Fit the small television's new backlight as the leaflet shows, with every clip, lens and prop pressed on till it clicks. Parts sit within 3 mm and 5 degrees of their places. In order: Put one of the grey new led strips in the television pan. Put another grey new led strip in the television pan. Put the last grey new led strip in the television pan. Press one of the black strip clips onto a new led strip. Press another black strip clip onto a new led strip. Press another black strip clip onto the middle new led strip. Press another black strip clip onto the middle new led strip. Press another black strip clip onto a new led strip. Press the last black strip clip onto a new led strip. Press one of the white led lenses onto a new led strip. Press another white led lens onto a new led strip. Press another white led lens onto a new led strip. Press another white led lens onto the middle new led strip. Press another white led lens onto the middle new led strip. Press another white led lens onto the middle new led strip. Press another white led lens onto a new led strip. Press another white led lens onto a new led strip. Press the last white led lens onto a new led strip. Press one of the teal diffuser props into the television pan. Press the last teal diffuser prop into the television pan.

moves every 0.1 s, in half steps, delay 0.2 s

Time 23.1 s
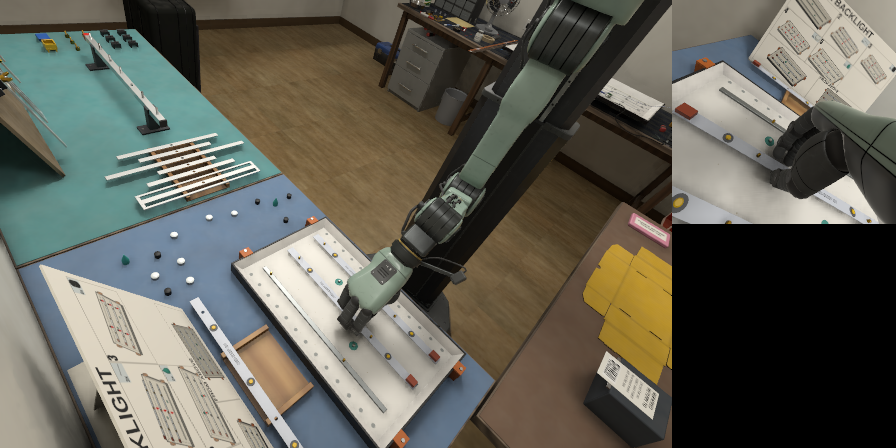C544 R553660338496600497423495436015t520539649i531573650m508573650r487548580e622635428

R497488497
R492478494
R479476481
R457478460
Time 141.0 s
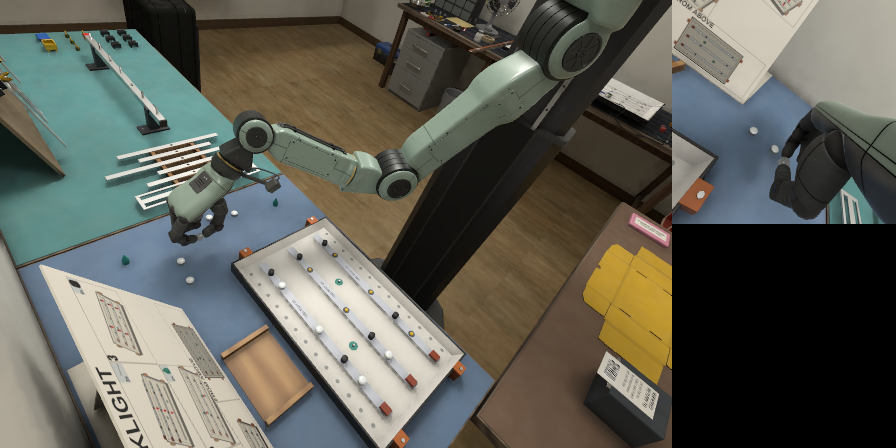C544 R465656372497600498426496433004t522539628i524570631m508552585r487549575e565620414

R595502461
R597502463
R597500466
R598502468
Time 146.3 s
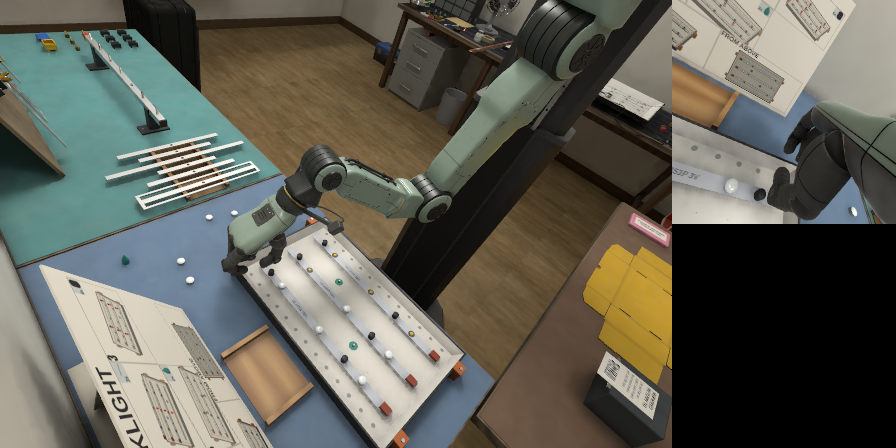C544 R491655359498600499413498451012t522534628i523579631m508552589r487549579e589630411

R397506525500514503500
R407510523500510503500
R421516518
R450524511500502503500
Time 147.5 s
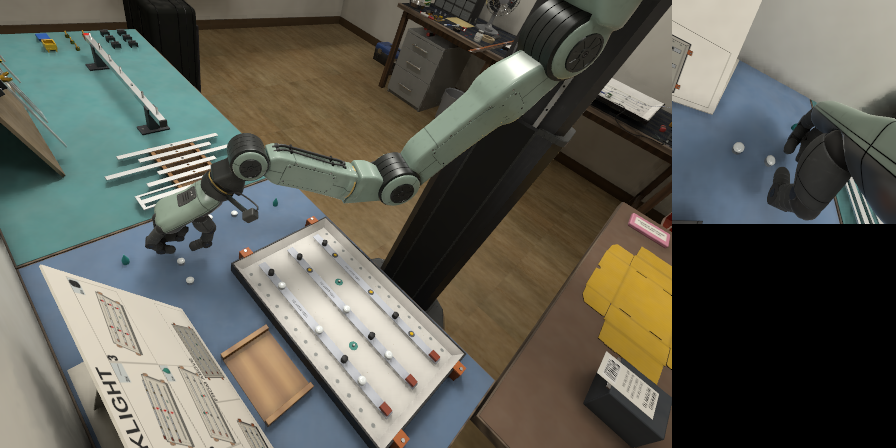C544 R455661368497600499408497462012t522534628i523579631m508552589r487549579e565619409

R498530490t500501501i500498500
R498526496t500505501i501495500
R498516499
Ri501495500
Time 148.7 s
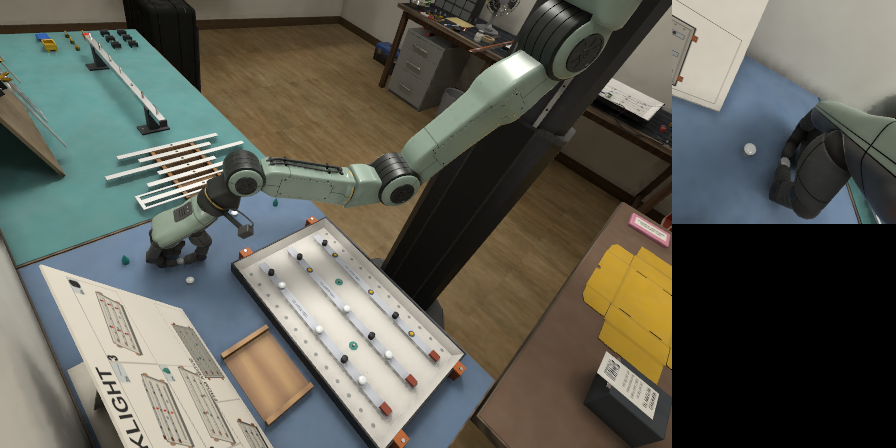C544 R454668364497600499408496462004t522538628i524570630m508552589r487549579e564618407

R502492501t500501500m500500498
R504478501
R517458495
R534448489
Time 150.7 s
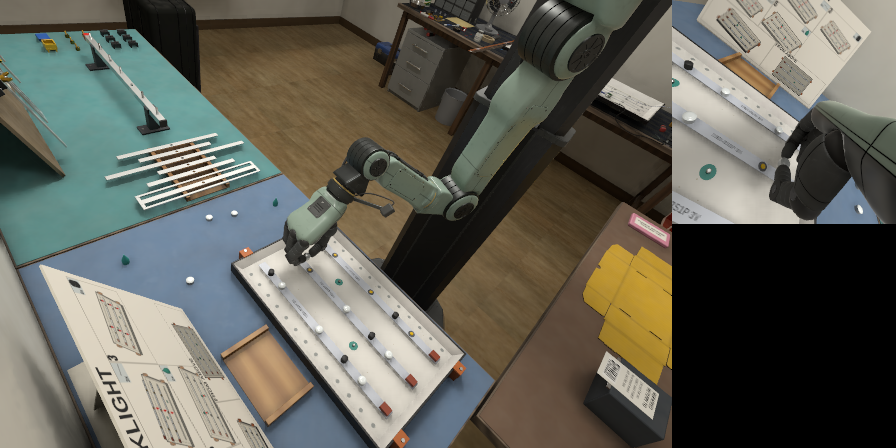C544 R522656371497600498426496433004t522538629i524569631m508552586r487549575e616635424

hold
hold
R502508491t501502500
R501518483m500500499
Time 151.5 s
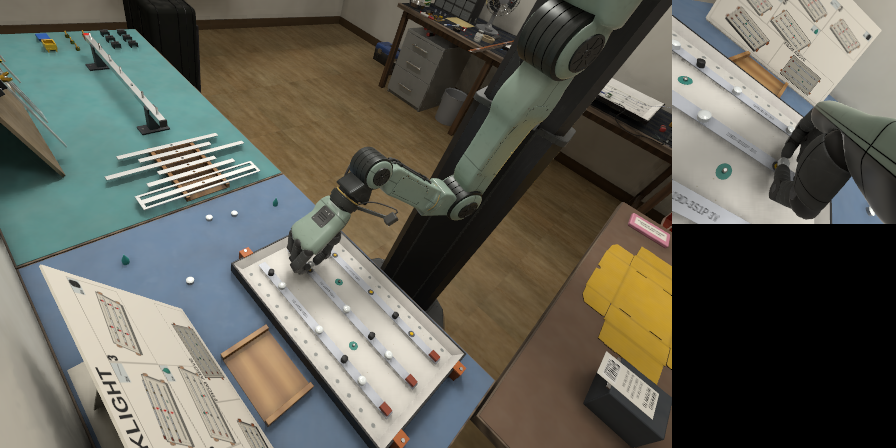C544 R524661368497600499426497432003t523538629i525569631m508552585r487549575e618635424

R500512500
R500510500
hold
hold
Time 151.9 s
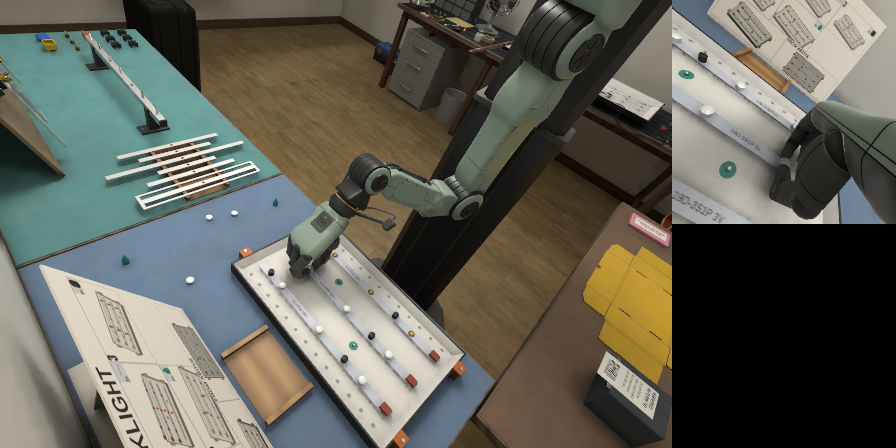C544 R524664368497600499426497432003t522538629i524569631m508552584r487549575e619635425

R500504500t500502500i500498499
R500502500t500501500i500499500
R500500500t500499500i500501500
R500498500
Rt500499500i500501500
R500498500t500499500i500501500
R500496500t500496500i499503500
R500492500t500495500i499507499m500500502r500500502
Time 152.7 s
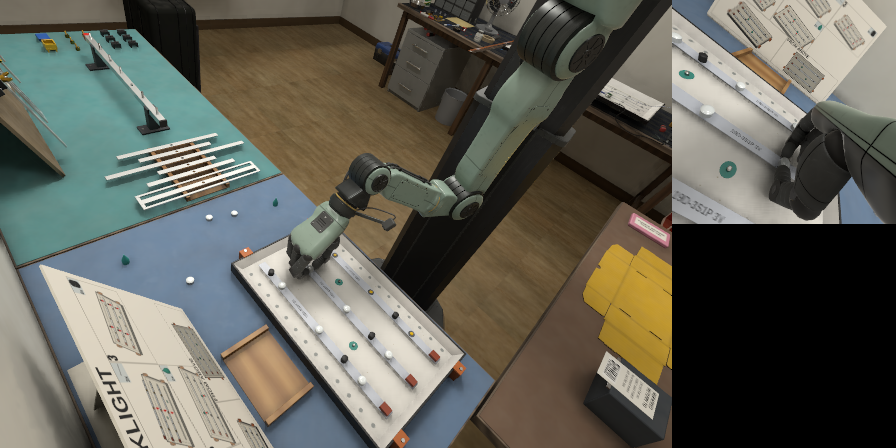C544 R524664368497600499426497432005t522537629i524570631m508552584r487549575e619635425

R497484500t500497500i499507500m500500503r500500503
R491476498t501500500r500500504
R467472494t500502500m500500503
R439474489m500500503r500500502
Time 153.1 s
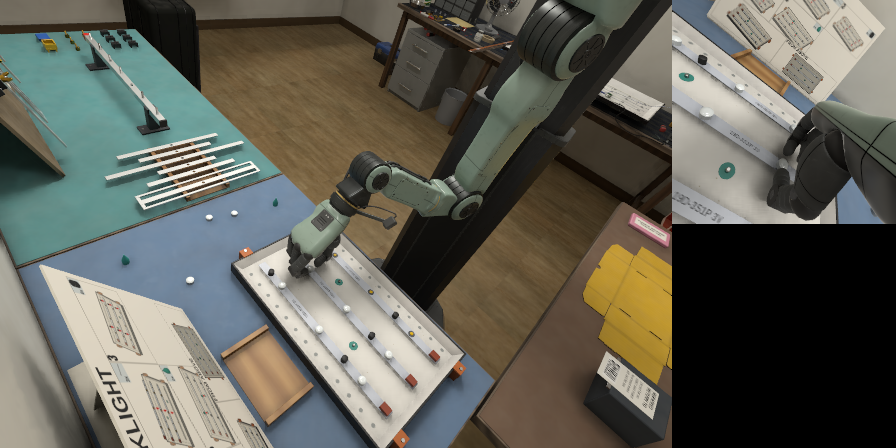C544 R524662368497600499426497432013t522532628i524576630m508552585r487549576e618635425

R417480485
R404488482
R400492481
R399496482
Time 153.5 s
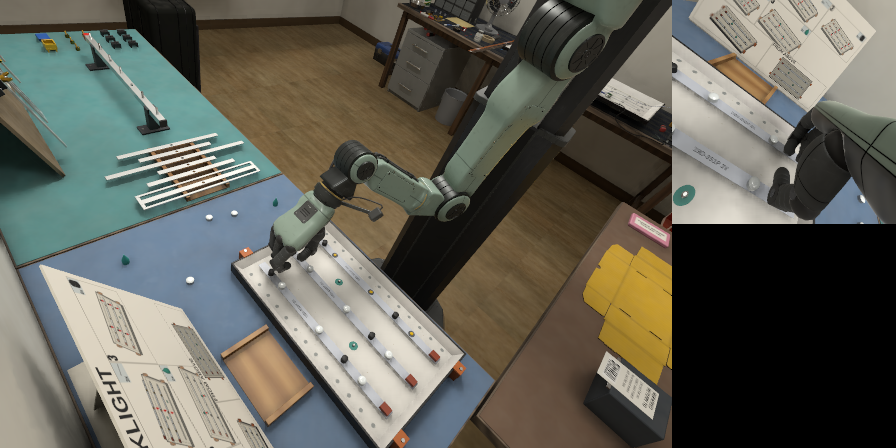C544 R512656366497600499426497432012t522534629i523578631m508552589r487549579e605634420

R399498482
R400500481
R400502481
R401506482
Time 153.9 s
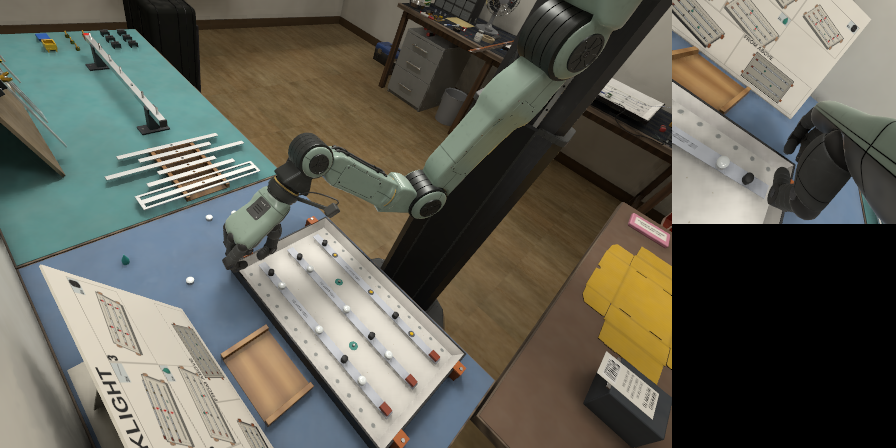C544 R489655361498600499427498432012t522534629i523578631m508552589r487549579e585629413

R411512482
R429518486
R457522493
R481524498
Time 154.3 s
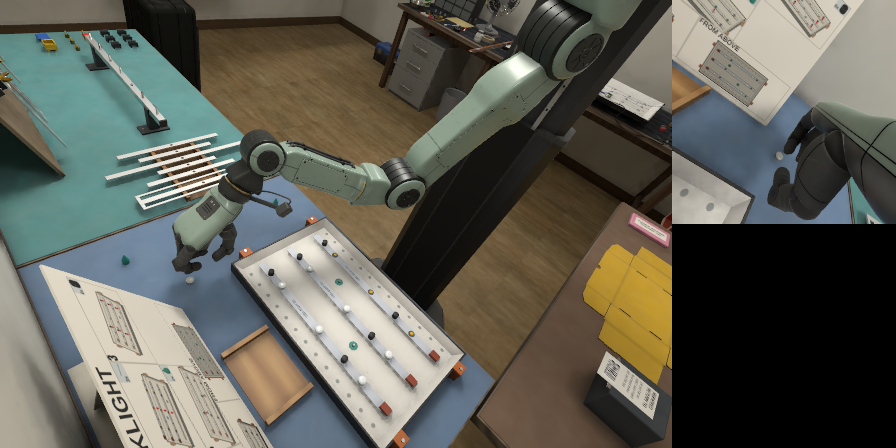C544 R468657357499600499427498432012t522534629i523578631m508552589r487549579e567620408

R496518499
hold
hold
hold
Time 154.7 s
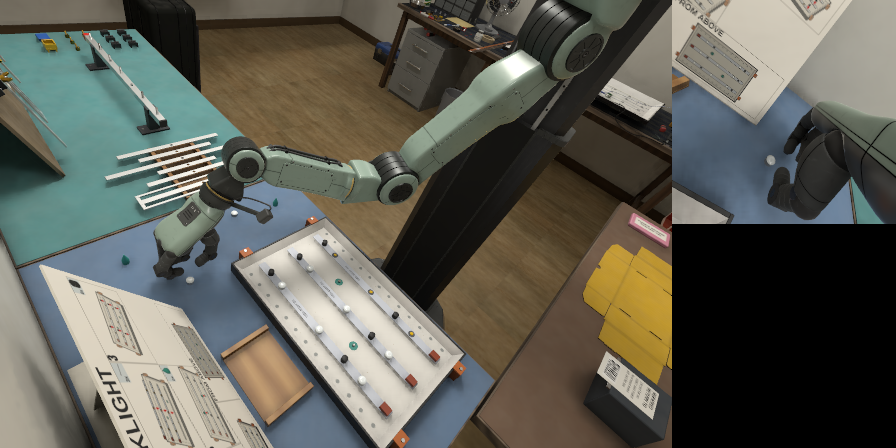C544 R462661356498600499426498432012t522534629i523578631m508552589r487549579e563617407

R502510488
R502520481
R503526484
R502528488t500501500i500498500
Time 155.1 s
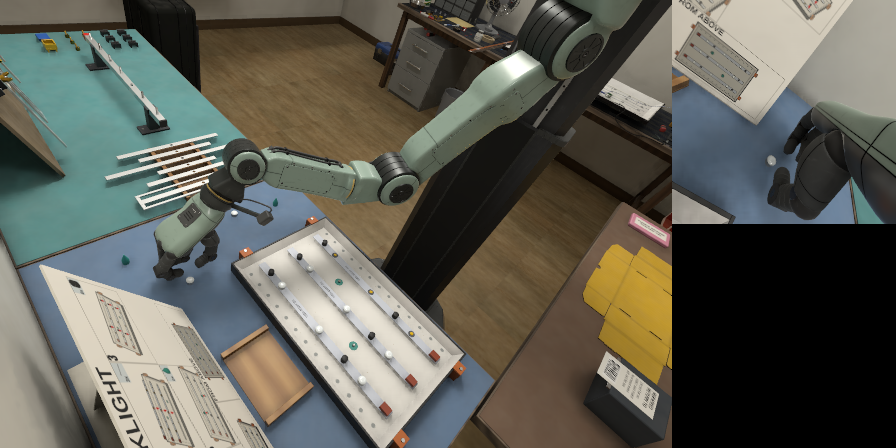C544 R462662355497600499426497432012t522534629i523578631m508552589r487549579e563618407

R501524496t500505500i501495500
R500516500i501495500
R500508500i501495500
Ri500495500
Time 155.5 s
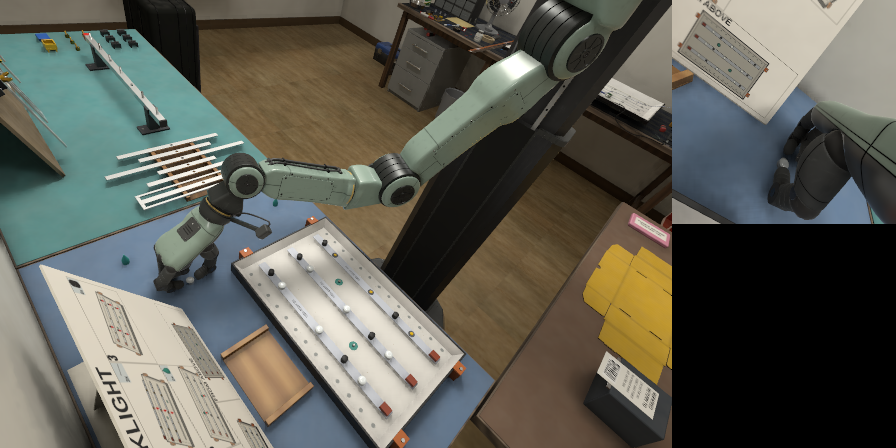C544 R462668353497600499426497432009t522536629i523576631m508552589r487549579e564618406

Rt500501500i500495500
Rt500502500i500495500
Rt500499499i500499499
Rm500500498r500500498
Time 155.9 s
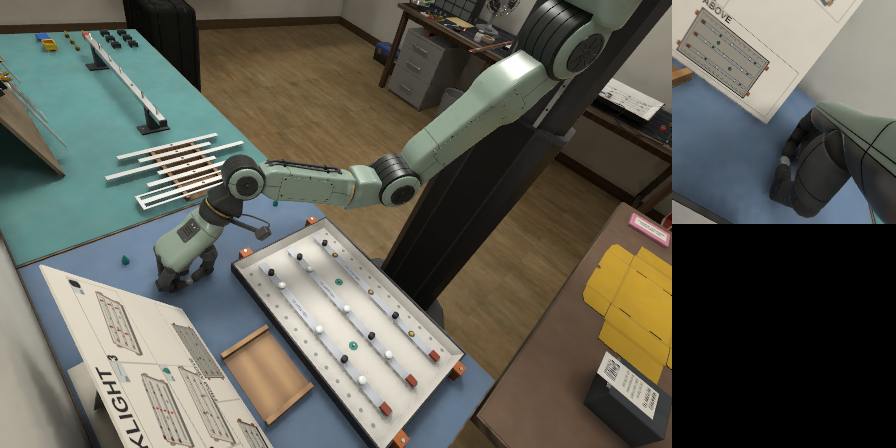C544 R462668353497600498426497432004t522539629i524571631m508552589r487549579e564618406

Rt500502499i500497499m500500497r500500497
Ri500497500m500500496r500500496
R502502501t500502500m500500497
R502490501i500498500
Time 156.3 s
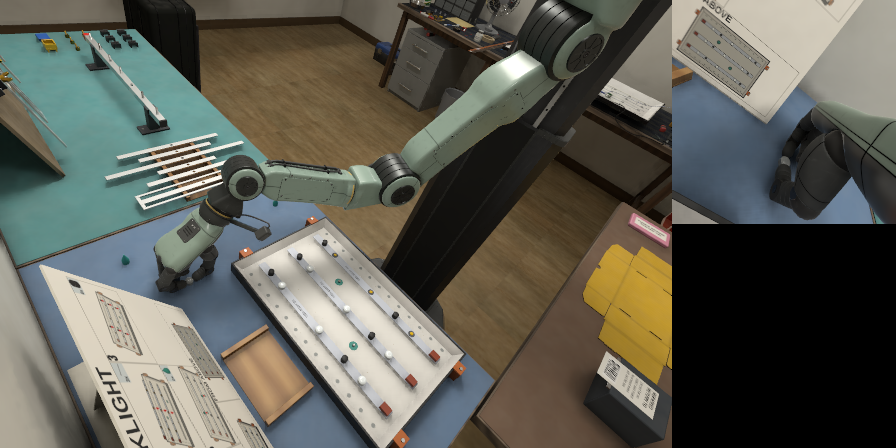C544 R462669353497600498426497432004t522538628i524570630m508552587r487549578e564618406

R507474501
R525452497500494500500
R549444493500488500500t501501500i500499499
R576454489500480500500
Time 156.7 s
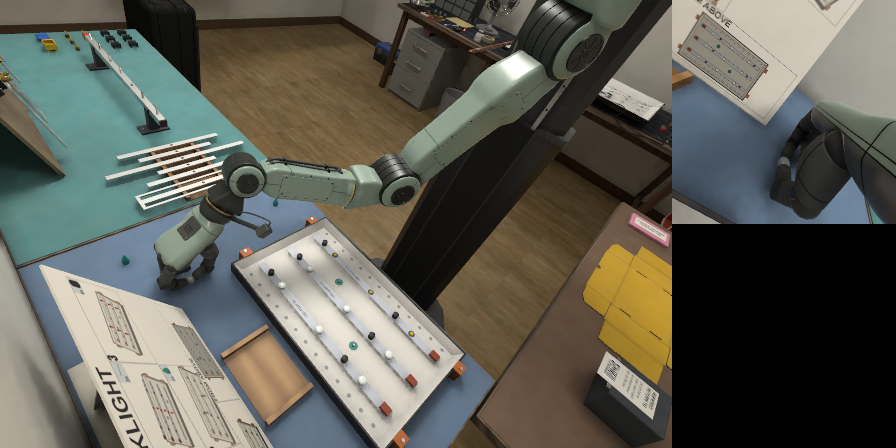C544 R462666353497600498426497432003t522539628i524570631m508552584r487549575e564618406

R599472485500474497500m500500501
R608488484500470497500r500500501
R609496483501470498500
R609500483501470498500
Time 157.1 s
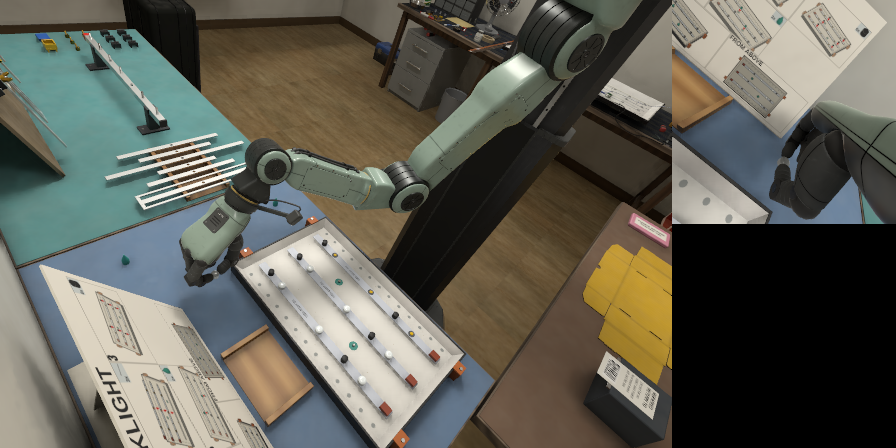C544 R478656351497600498436496423003t522539629i524570630m508552585r487549575e573623408

R612500483500468497500
R612500483500468497500
R609502483500470497500
R611502484501470496500
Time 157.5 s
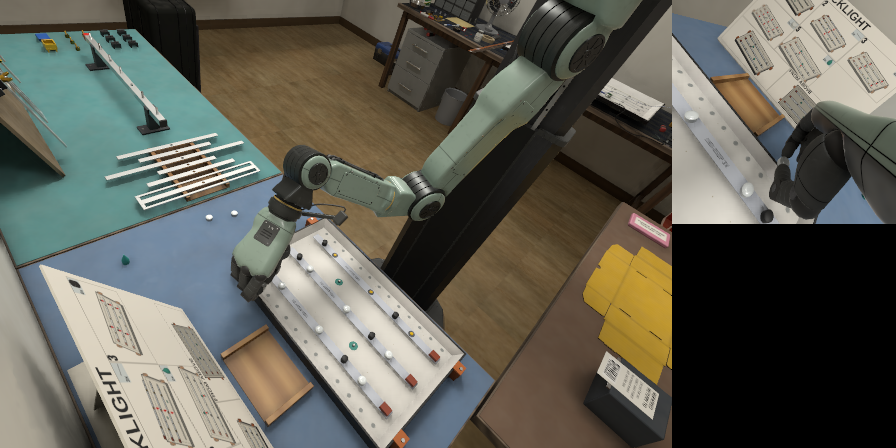C544 R502656347497600498456496411003t522538629i524570630m508552585r487549576e587629411

R611502484501470496500
R611502484501470498500
R611502484500470497500
R612500483500468497500
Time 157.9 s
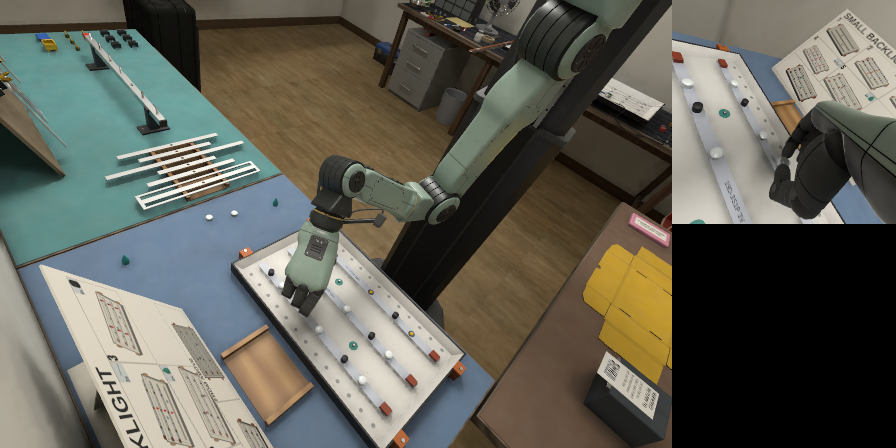C544 R527656344498600498476497403003t522538629i524570630m508552585r487549576e599633414

R609500483500468497500
R609502483500470497500
R609502483500474497500
R602502485500482497500
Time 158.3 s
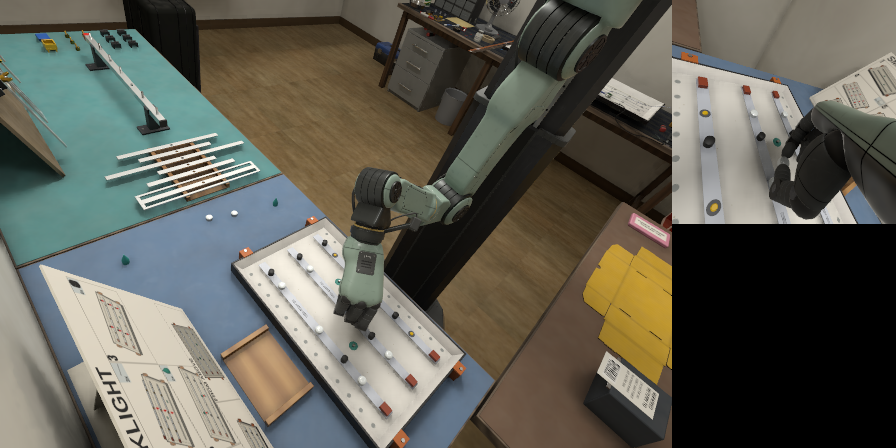C544 R551656340498600498500498400003t522538629i524570630m508552585r487549576e610635418

R590504488
R564506490
R541506494
R518504497
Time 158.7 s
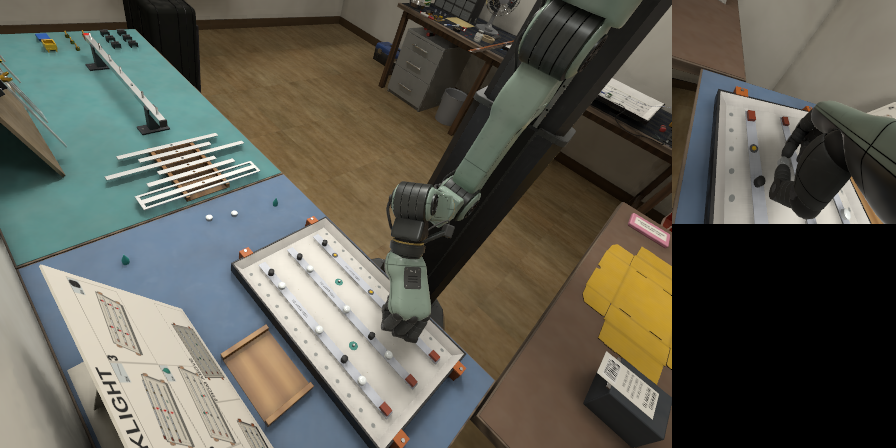C544 R573656337499600498512498401003t522538629i524570630m508552585r487549576e618635425

hold
R500500500
R500500500500498500500
hold
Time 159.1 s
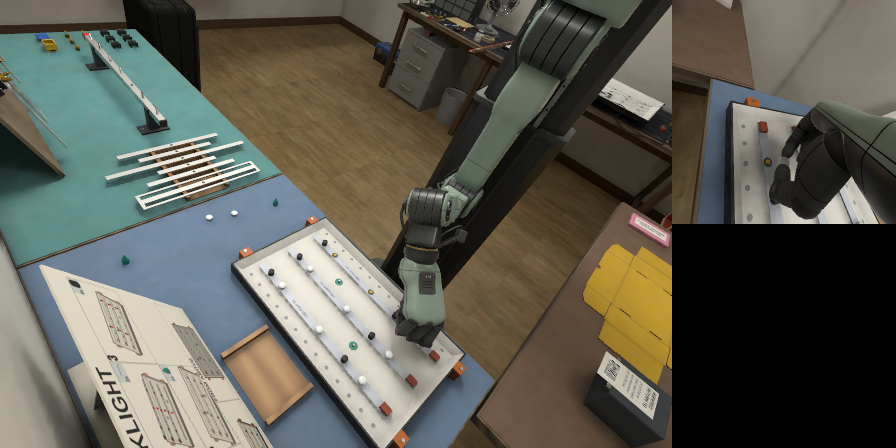C544 R578657336500600497512498401003t522538629i524570630m508552585r487549576e620635427

hold
R508508499t500502499
R517516498r500500499
R517520498t500503499m500500499
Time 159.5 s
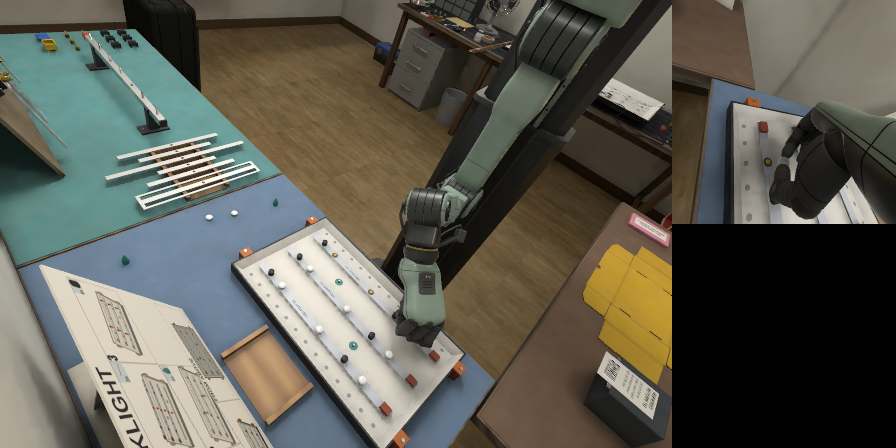C544 R578657336500600497513498401003t522538629i524570630m508552585r487549576e620635427

R513522497i500498500
R506520499r500501499
R500516500
R500512500
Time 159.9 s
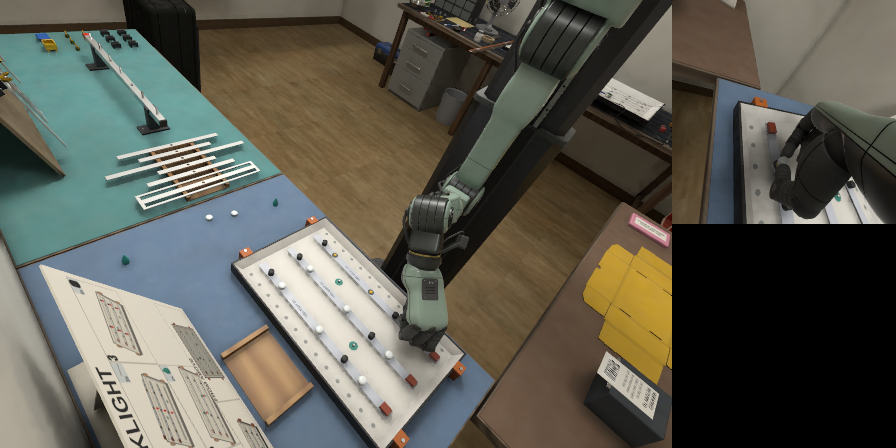C544 R581661335500600498513498401003t522539629i524570631m508552585r487549575e622635429

R500510500
hold
hold
R500504500t500501500m500500499
